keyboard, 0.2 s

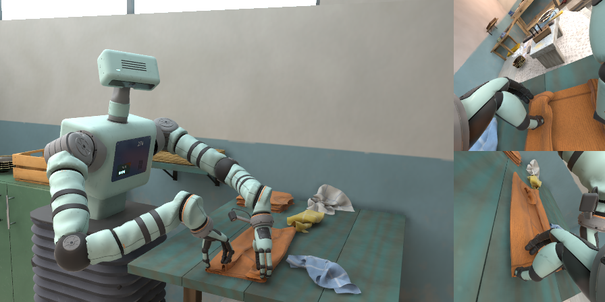R -17 502 1117, 0 100 0, 86 0 51, 37, tips 12 15 104, 18 64 105, 3 64 105. L 106 501 1072, 0 100 0, -20 0 98, 37, tips 12 -15 104, 18 -64 105, 4 -65 105. Base. Camera 1324, 0 16 99, 100 -3 0

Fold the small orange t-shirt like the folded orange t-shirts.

R> f6 x1 L> f6 x1
